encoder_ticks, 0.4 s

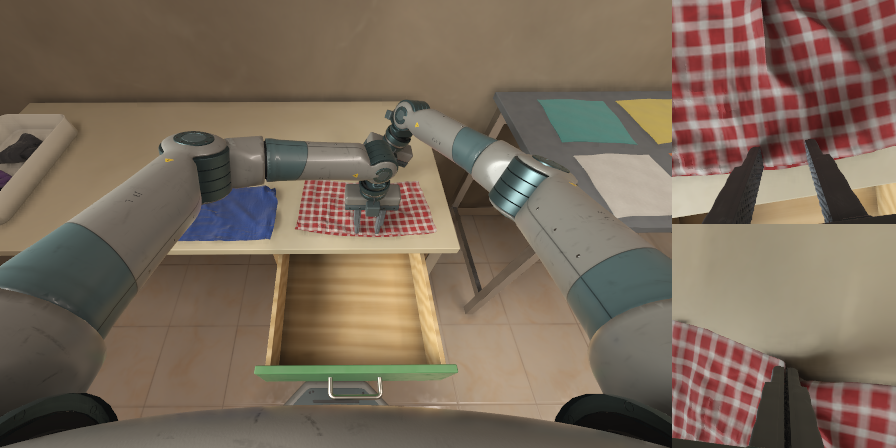R joints 65 16 -72 48 -96 71 -154, 760 -92 822, 0 37 -93, -1 -93 -37, 2. L joints 71 3 -98 77 -109 77 -103, 589 -87 819, 4 0 -100, -2 -100 0, 46. Torso joints 787. Base. Head 0 55. Camera 130 -1 1501, 57 0 -82, 0 -100 0
2782,2230,1228,2598,961,2853,296,2,2860,2079,933,2930,808,2925,882,46,787,0,0,2048,2049,2673

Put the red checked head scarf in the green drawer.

2782,2230,1228,2597,962,2852,295,1,2853,2075,930,2918,804,2919,879,46,787,0,0,2048,2051,2673
